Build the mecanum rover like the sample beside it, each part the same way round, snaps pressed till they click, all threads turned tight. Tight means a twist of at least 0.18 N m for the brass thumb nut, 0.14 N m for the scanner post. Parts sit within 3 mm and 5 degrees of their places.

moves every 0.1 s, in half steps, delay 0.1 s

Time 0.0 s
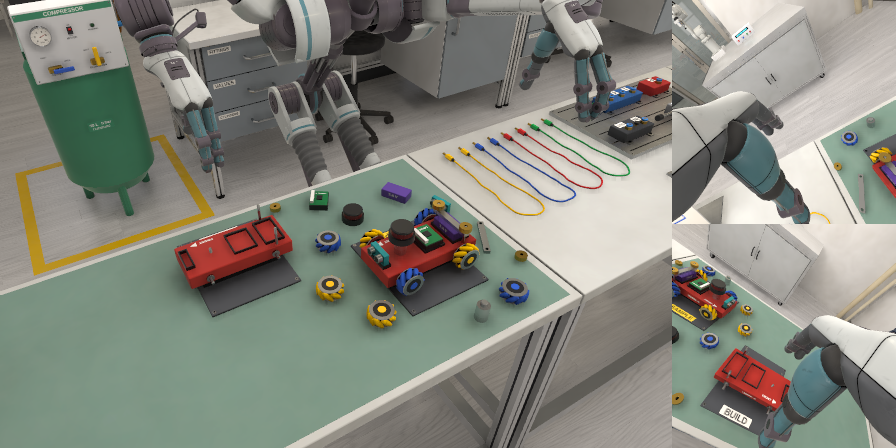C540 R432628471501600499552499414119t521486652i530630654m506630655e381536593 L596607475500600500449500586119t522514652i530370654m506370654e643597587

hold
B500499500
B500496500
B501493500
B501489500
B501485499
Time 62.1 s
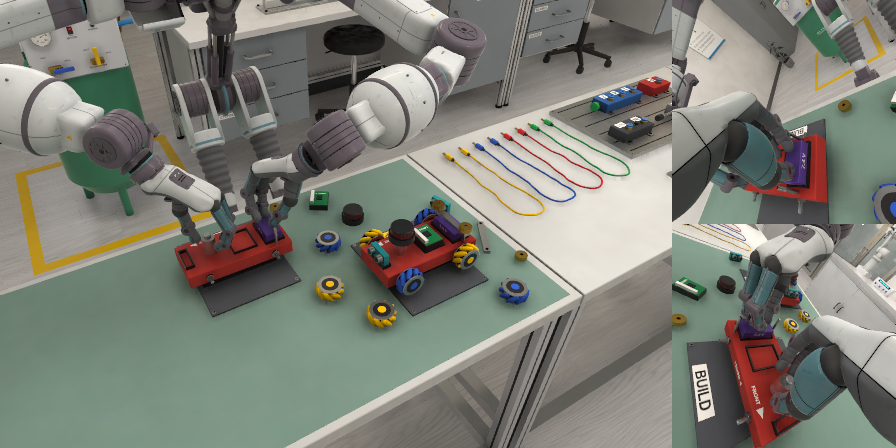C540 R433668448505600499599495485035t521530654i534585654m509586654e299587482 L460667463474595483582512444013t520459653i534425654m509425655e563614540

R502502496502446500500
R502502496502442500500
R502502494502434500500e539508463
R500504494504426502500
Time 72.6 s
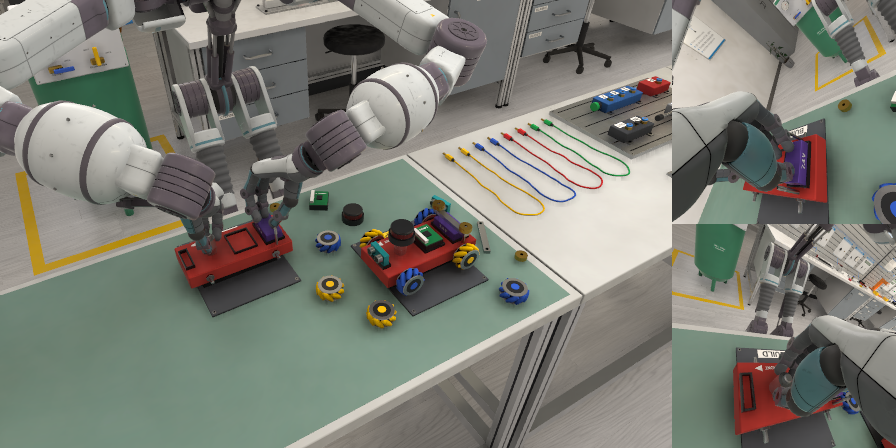C540 R433668447500600504526496597017t521539653i534576654m509576654e329593460 L460667462474595483582513444014t520459652i534425654m509425655e563614540

R500502500500606496500
R500502500500604496500
R500502500500600496500e416478563
R502502500500586496500 Lt506511503
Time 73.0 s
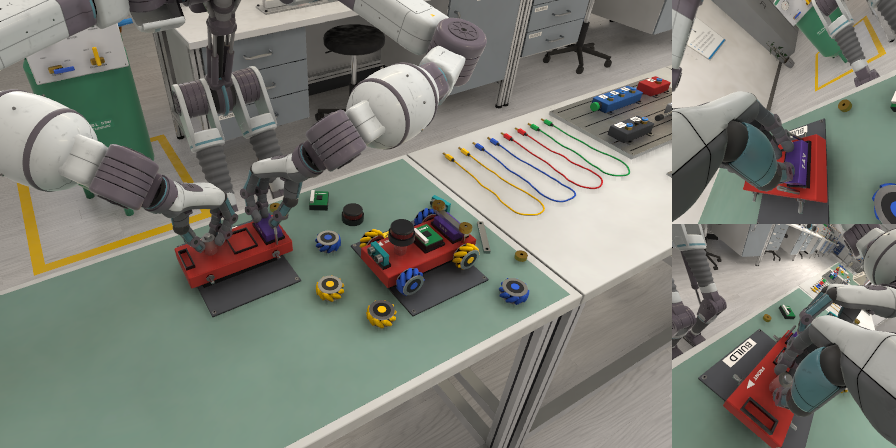C540 R433668447502600503586497551016t521539653i534576654m509576654e310589473 L460667462474595483582512444014t521459653i534425654m509425655e563614540

R502502500500572498500
R502502500498564498500
R502502500498560498500
R502502502498556498500 Lt506511503
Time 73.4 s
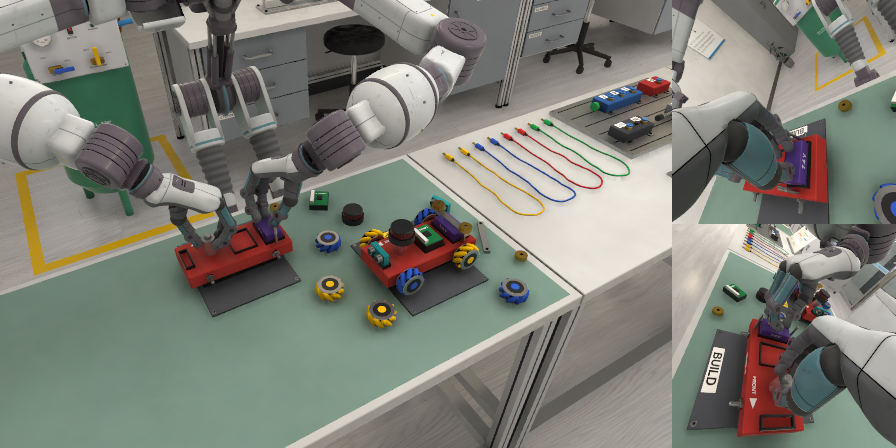C540 R433668447504600501600496500017t520539653i534576654m509576654e301587480 L460667462474595483582512444014t521459653i534425654m509425655e563614540

R504502500500554498500
R504502500500554498500t503513496i499495499
R504502500498556500500
R506502500498558500500e498524504
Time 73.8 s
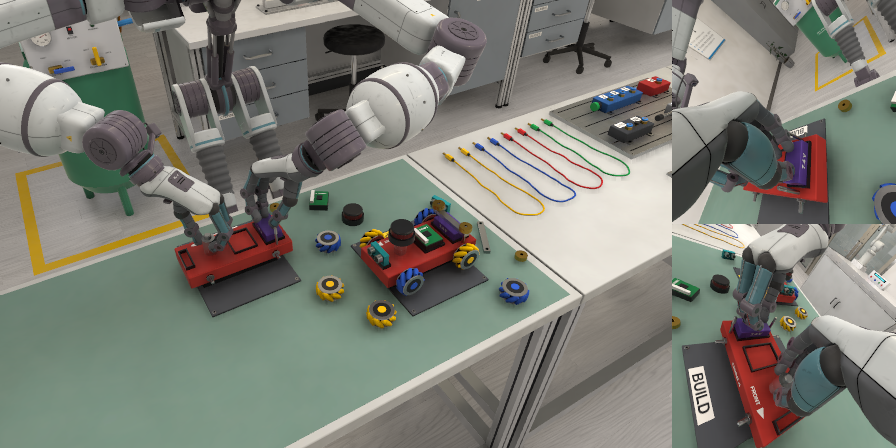C540 R433668448504600500592496461016t520539653i534576654m509576654e299587483 L460666462474595483582512444013t521459653i534425654m509425655e563614540

R506502500498560500500
R504502500498566500500
R506502498498574500500 Lt505511502
R506502498498582500500
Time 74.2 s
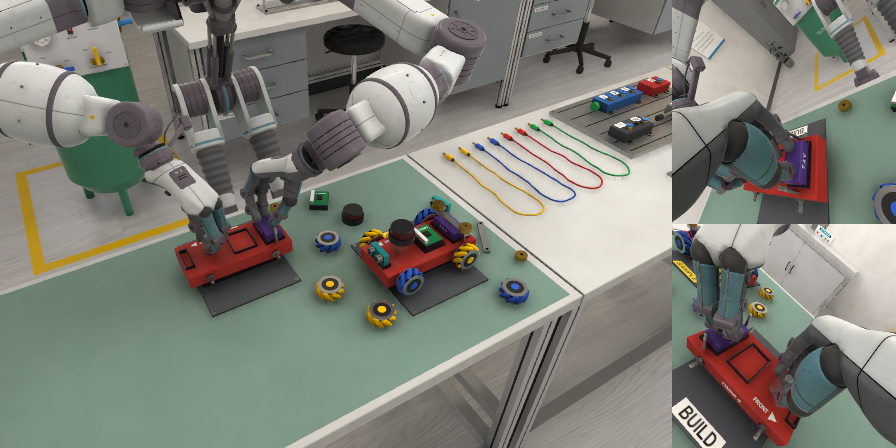C540 R433669448504600498565496424016t520539652i534576654m509576654e302593481 L460666462474595483582512444013t521459653i534425654m509425655e563614540

R506502498498592502500
R506502496498598502500e598560431
R506502496498580502500t504513496m499495498
R506500496498540504500
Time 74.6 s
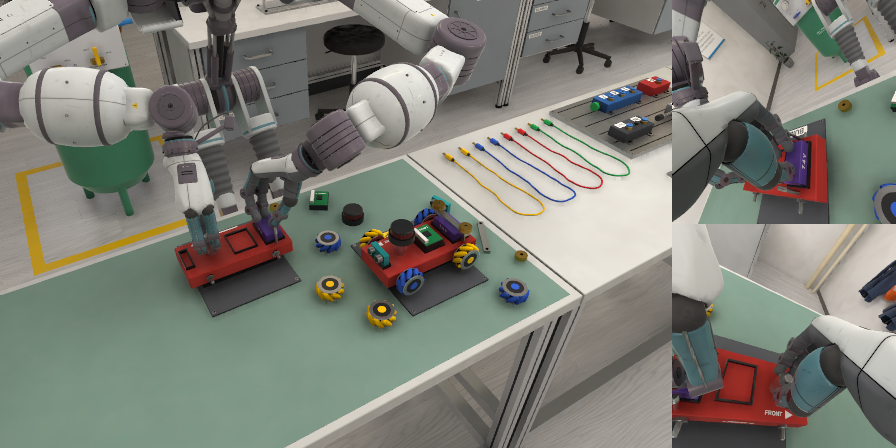C540 R433669448503600496503496400016t520539652i533576654m509576654e317604470 L460667462474595483582512444014t521459653i534425654m509425655e563614540

hold
Lt505511503
hold
R504502496500496500500t502506498i500497499m500498499
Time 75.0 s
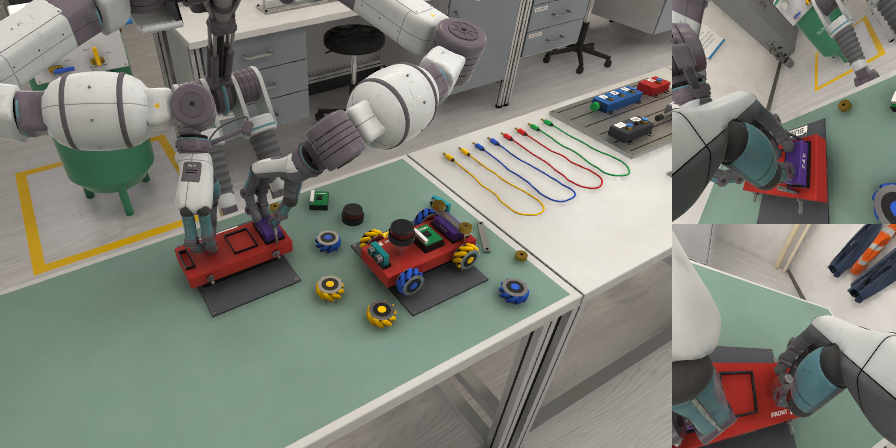C540 R433669448501600495493495400016t521539652i533576654m508576654e320605468 L460667462474595483582512444014t521459653i534425654m509425655e563614540

R504502496500492500500t499500500i500499500m500499500
R502502496500468500500t500499500i500501500m500501500
R502502498502432500500
R500502498502408500500t501500500i500502500m500502500
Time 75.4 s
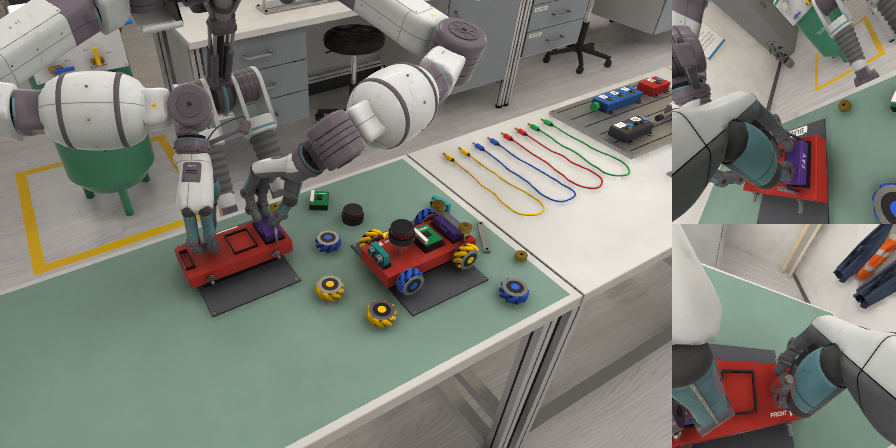C540 R433669448501600496510496401019t520537652i534577654m508577654e312601473 L461667462474595483582512444013t521458653i534425654m509425655e563614540

R498500498500408498500t500499500i500502500
R498500498500416498500t500495500i500506500m500505500e443450546
R498502496502424498500t500493500i500507500m500508500
R500502494502432496500t501495500m501508500
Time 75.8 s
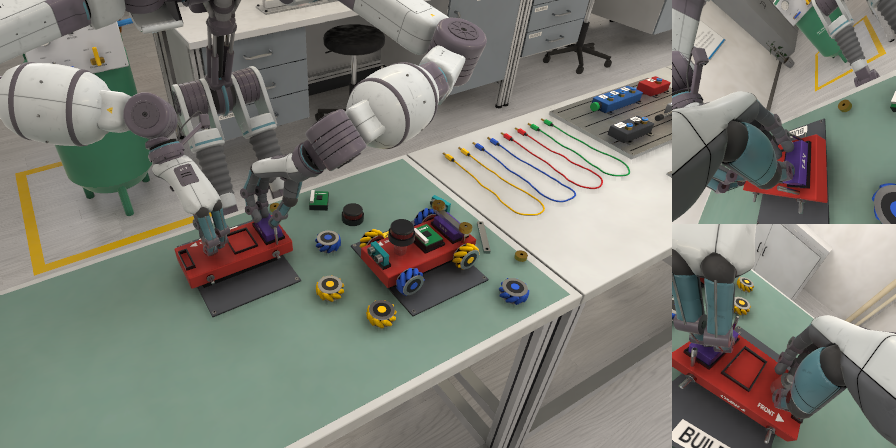C540 R433669448502600497568496427026t520535653i534581654m508581654e300592482 L460667462474595483582512444013t520459653i534425654m509425655e563614540

R498502494502440496500m501504500
R498502494502444498500t501499501
R500502494502444498500m500499501 Lt505511502
R502502494502444498500m500499500
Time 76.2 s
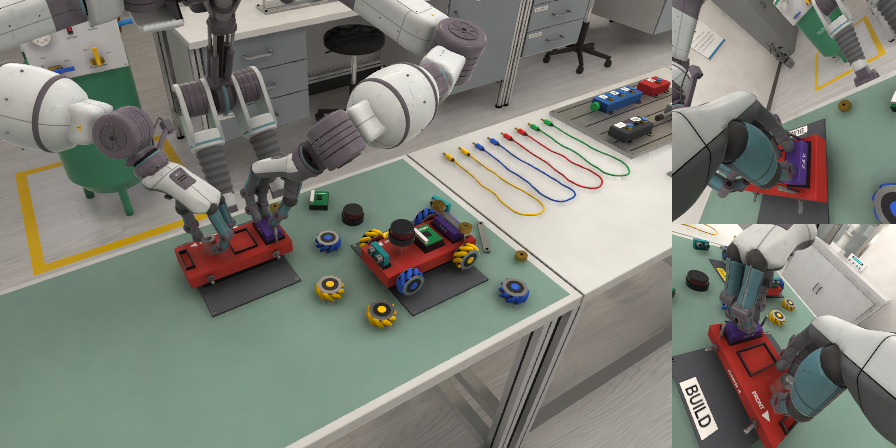C540 R433668448504600499593496464035t521530653i534585654m509587654e298589484 L460667462474595483582512444013t520459653i534425654m509425655e563614540

R500502494500444500500m500499500
R500502496500444500500
R500502496502442500500
R502502496502436500500
